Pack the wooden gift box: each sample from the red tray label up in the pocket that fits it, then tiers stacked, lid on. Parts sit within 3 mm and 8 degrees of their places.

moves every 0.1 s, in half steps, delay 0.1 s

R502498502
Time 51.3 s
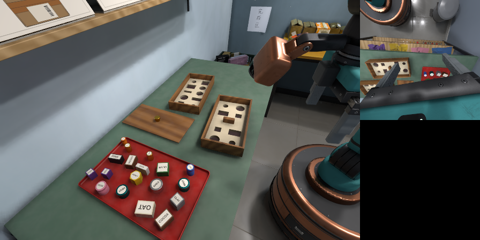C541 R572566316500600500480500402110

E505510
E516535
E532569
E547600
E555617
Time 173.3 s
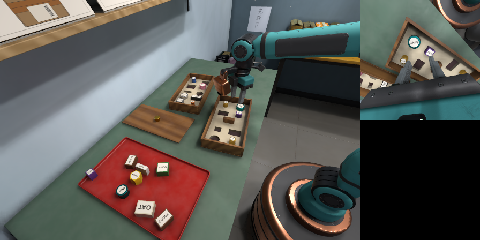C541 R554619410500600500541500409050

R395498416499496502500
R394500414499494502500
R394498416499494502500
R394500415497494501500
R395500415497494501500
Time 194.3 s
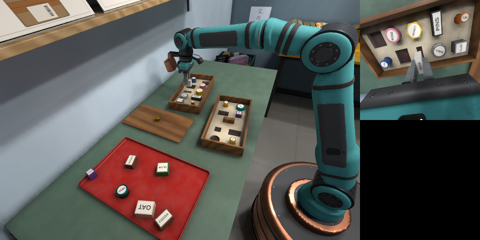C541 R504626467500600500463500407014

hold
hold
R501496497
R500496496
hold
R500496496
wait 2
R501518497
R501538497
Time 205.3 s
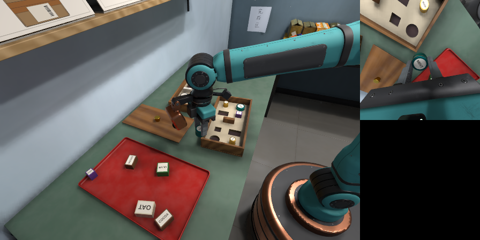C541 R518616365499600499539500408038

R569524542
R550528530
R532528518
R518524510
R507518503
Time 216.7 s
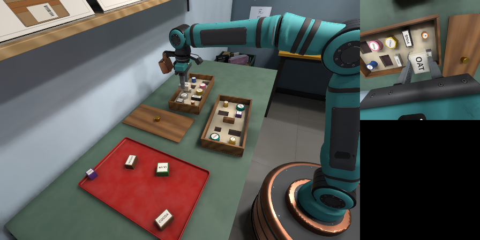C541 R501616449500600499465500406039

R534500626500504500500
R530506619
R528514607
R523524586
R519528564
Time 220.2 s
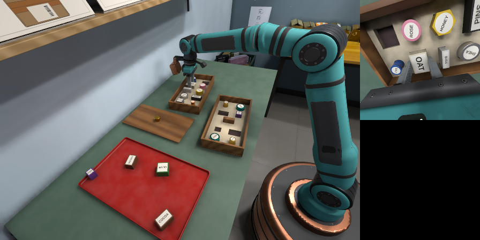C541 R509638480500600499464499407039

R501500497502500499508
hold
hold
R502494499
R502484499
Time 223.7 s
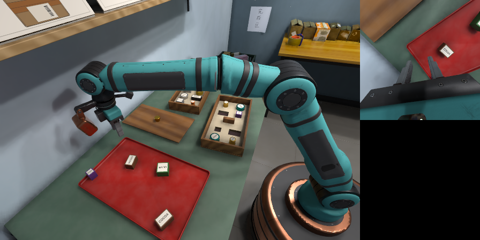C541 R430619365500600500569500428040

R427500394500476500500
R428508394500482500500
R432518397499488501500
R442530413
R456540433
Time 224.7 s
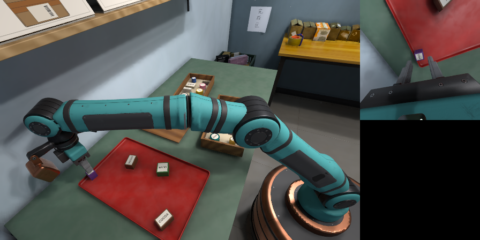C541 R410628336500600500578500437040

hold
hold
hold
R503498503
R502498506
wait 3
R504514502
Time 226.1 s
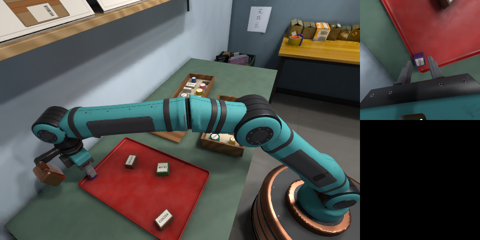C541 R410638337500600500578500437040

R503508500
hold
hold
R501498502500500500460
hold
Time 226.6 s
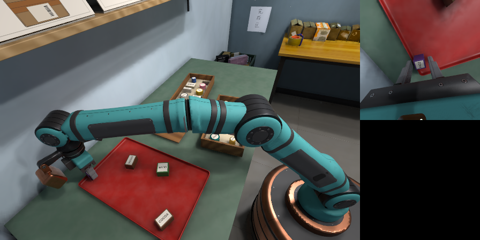C541 R410639337500600500578500437030

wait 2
R503494500
R503484500
R503468500
R503440503
R505418503
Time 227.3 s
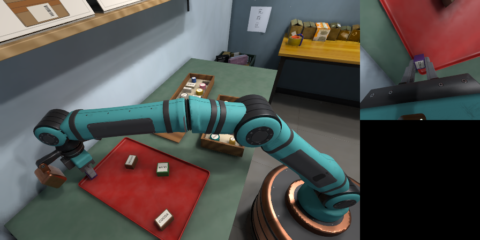C541 R410636337500600500578500437025

R522410511
R544414516500498500500
R575428530500496500500
R600442538500494500500
R616460547500492500500
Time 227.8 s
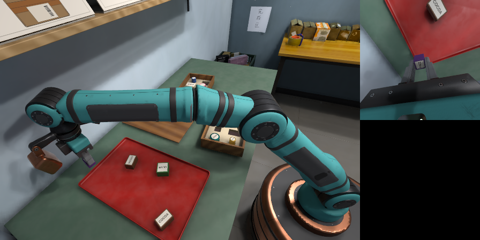C541 R418619340500600500579500439025

R621476548500492500500
R623488550500490500500
R624494548500490500500
R625494549500490500500
R625496548500490500500
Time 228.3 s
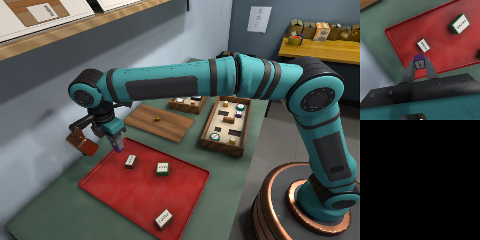C541 R444615350500600500583500444025

R623496548500490500500
R624496549499490498500
R624496548499490498500
R624496548501490497500
R623498550502490499500
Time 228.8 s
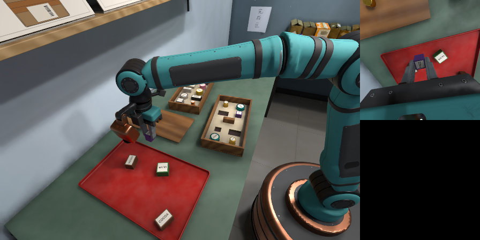C541 R472615361500600499587500451025

R623496549502490499500
R623498548500492500500
R623496547500492500500
R623496546500492500500
R623496548502492499500
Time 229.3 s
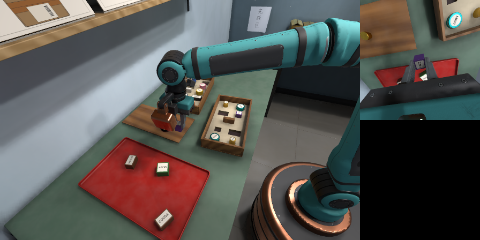C541 R498615372500600500591500457025

R623498547502492499500
R622500546501492497500
R612506543
R598514537
R575524530
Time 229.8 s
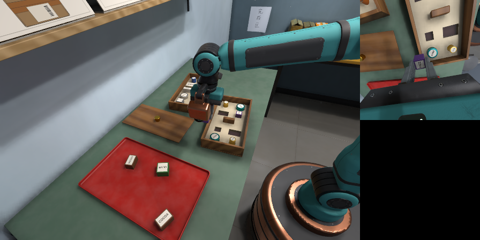C541 R525616382500600500593500463025

R554528521500500500500
R533528512
R519524505
R509518501
R503514501
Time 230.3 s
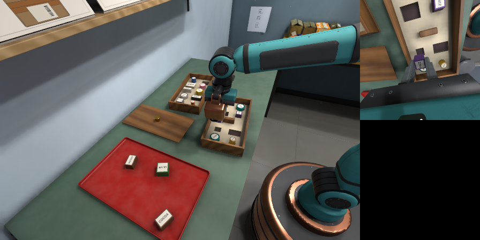C541 R534622386500600500593500463025

R502508499
hold
hold
hold
hold
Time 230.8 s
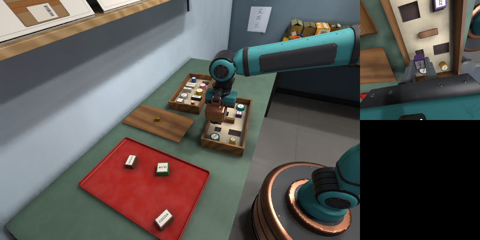C541 R534624386500600500593500463025

hold
hold
R501498497
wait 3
R502518499
R502538499
R502550499
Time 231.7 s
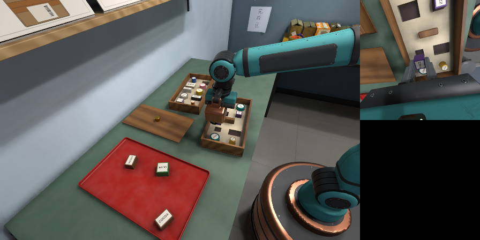C541 R534627386500600500593500463025

R500544500
R502530499
R502518499
R502512499
R502508499
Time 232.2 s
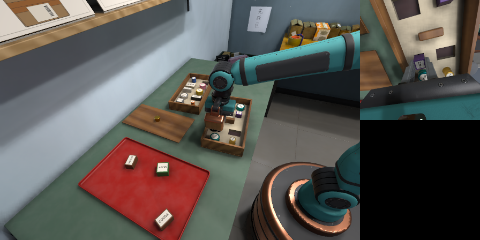C541 R534634386500600500593500463025

R500506500
hold
hold
hold
R502502499
R502508499
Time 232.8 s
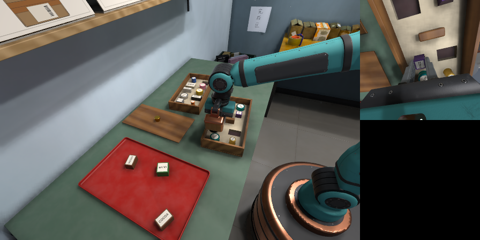C541 R534635386500600500593500463025

R502510499
R502506499500500500510
R502502499500500500508
hold
hold
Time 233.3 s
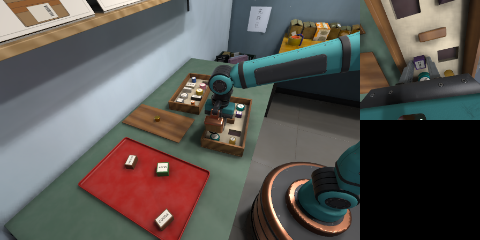C541 R534637386500600500593500463033

R501496497
R501488497
R502474499
R502454499
R500438496
R489428478500502500500
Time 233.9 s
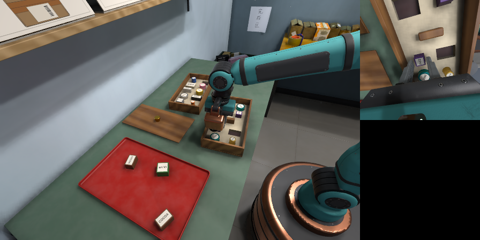C541 R534631386500600500593500463033

R476428458500504500500
R460442428500508500500
R446460407500512500513
R439478393500516500500
R436490388500518500500
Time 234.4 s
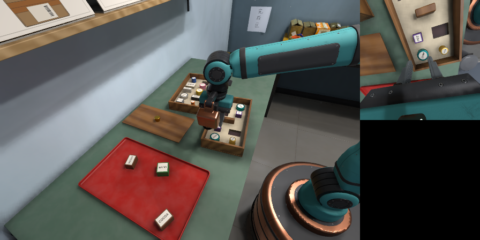C541 R525619370500600500590500456046

R434496387500518500500
R435498388498518501500
R435500387498518501500
R435500387498520501500
R434500385498520501500
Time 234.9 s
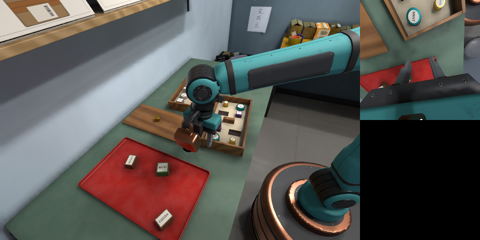C541 R510619346501600501583500444046

R434500388498520501500
R433498388498518501500
R434498389498518501500
R434500388498518501500
R435502387498518501500
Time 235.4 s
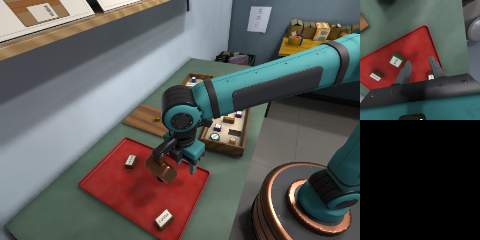C541 R495619321501600500574500433046

R434508389499516501500
R438518393499512501500
R447532408499508501500
R460540429
R474538457
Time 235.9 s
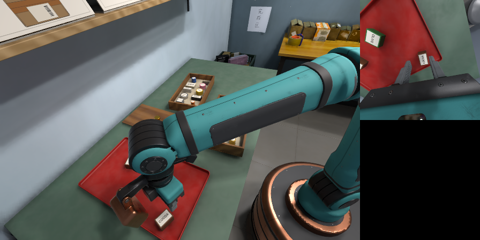C541 R482624299500600500568500426046

R488532478
R497518494
hold
R501500501
hold
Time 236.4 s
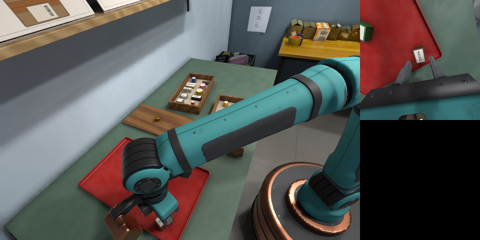C541 R481628296500600500568500426046

hold
hold
hold
R503496503
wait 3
R501518501
R501536501
R503550503
R501548501
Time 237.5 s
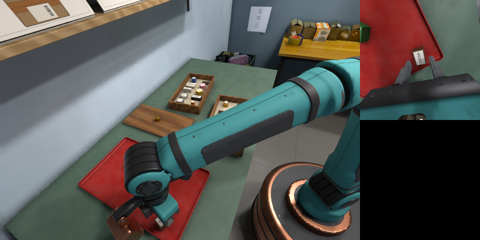C541 R480634296500600500568500426046

R503536503
R501524501
hold
hold
hold
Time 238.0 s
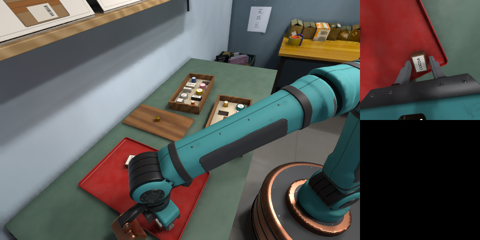C541 R481640296500600500568500426046

R501498501500500500460
R501498501500500500460
R501498501500500500468
hold
R501490501
R501478501
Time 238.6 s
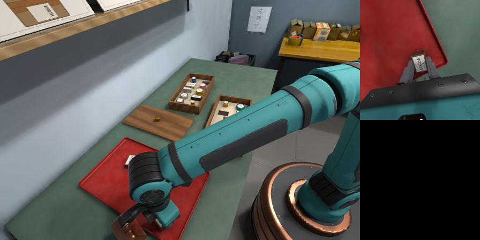C541 R480639296500600500568500426031

R501454501
R503428503
R509412511500502500500
R518410528500506500500
R532420554500512500500
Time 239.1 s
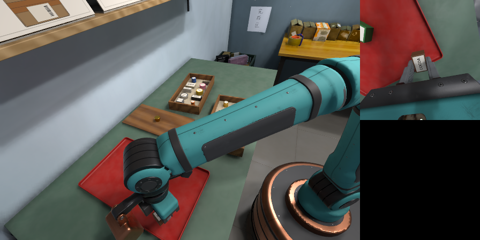C541 R481625297500600500567500426031

R545436581500520500500
R556454601500526500500
R562472611500530500500
R563484614500532500500
R566492614501534498500
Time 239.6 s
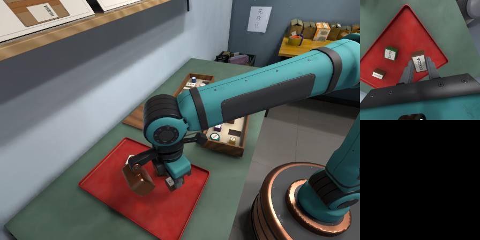C541 R493616318500600499551499414031

R567496614503536499500
R565498616503538499500
R566498616502538501500
R565498615500540500500
R564498615502540501500
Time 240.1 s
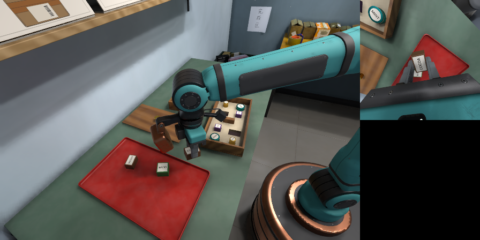C541 R507616344500600499525499403031

R564498615502540499500
R566498616502538498500
R564498615502538498500
R565498616502538500500
R565498614502536500500
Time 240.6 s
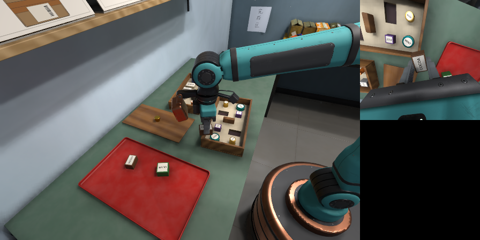C541 R521616369500600499495499400031

R566498615502536500500
R565498616502534500500
R564498615502532500500
R564500615502530500500
R563504609502524499500
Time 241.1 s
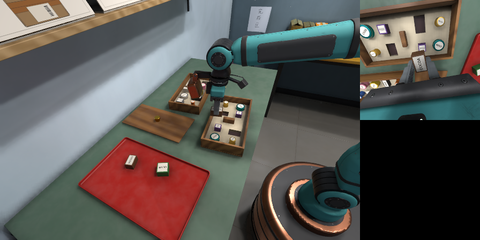C541 R535616394500600499469499405031

R557512599502516499500
R545520582
R532528560
R523528540
R513528523
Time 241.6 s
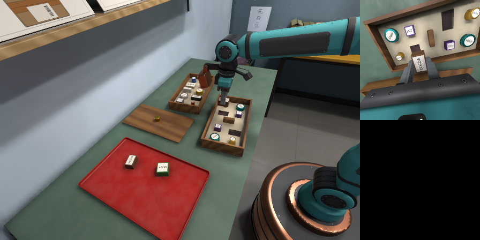C541 R544620411500600499463499407031

R508522510
R503518503
R502510499
hold
hold
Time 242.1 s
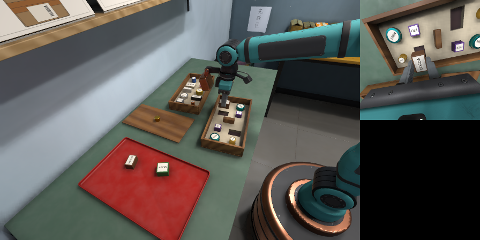C541 R545624413500600500463500407031

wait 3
R501498497
R500498496
hold
R501498497
hold
hold
R502518499
R502538499
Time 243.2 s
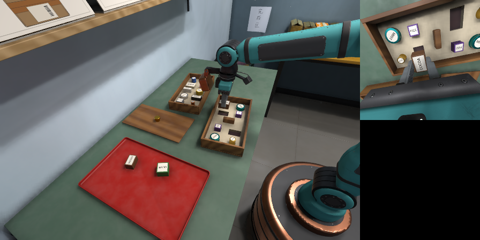C541 R545625413500600500463500407031

R502550499
R502542499
R501528497
R503518497
R501512497
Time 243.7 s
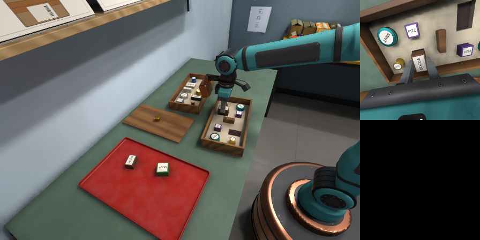C541 R545634413500600500463500407031

R502508499
R502504499
hold
hold
hold
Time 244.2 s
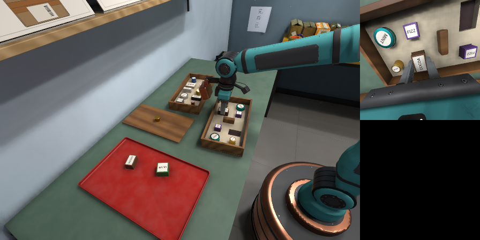C541 R545636413500600500463500407031

R502504499
R502510499
R502510499
R501506497500500500510
R501500497500500500508
hold
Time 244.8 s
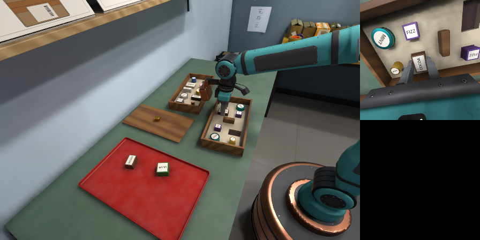C541 R545638412500600500463500407041

hold
hold
R502486499
R502474499
R502450499
R499436496
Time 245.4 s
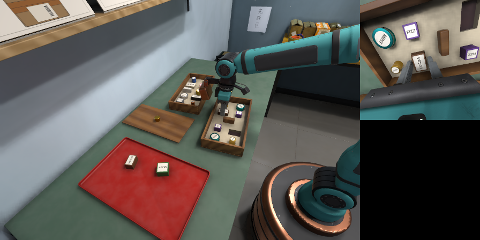C541 R545635413500600500463500407039

R484426483500498500500
R469428465500496500500
R448442441500492500500
R432458424500490500517
R421478410500486500500
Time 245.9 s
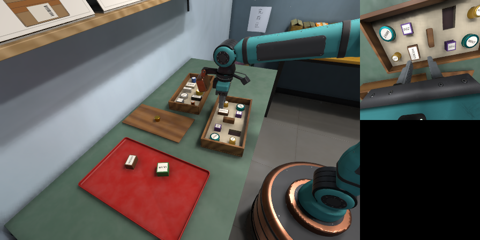C541 R539621406500600500466500406039

R416490407500486500500
R416496406500486500500
R417498406498484501500
R416498408498484501500
R416498406498484501500
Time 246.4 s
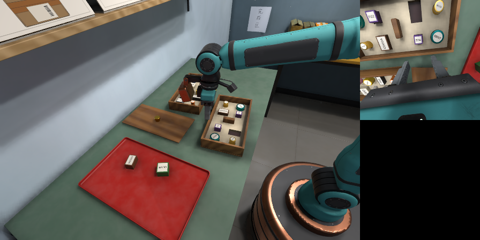C541 R520619386501600500477501403056

R415498407498484502500
R416500407498484502500
R416500407498484502500
R415500408498484500500
R415500406498484500500
